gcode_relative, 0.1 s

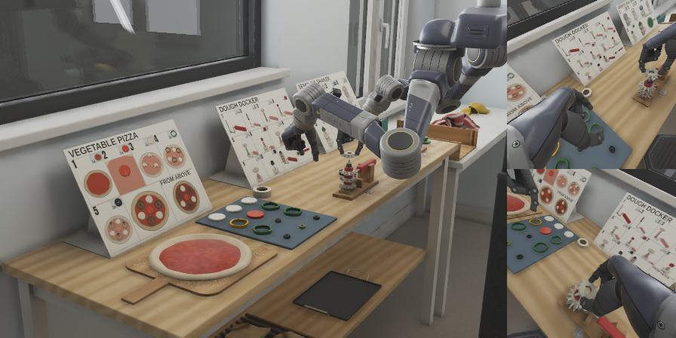R 415 28 148, -11 27 -96, 94 34 -1, 21, tips 16 21 125, 15 68 126, 6 44 64, -10 42 57, -22 41 52. L 414 282 198, -13 -31 -94, -93 38 0, 33, tips 15 -14 125, 15 -79 126, 6 -44 74, -10 -40 66, -21 -39 60. Base. Camera -492 1786 713, 56 -77 -31, -81 -59 0

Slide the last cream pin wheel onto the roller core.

T1 G91 G1 X-0.6 Y1.1 Z-6.1 A-0.1 B0.1 C0.1 S5.4
T2 G91 G1 X0.0 Y0.0 Z0.0 A0.0 B0.0 C0.0 S32.5
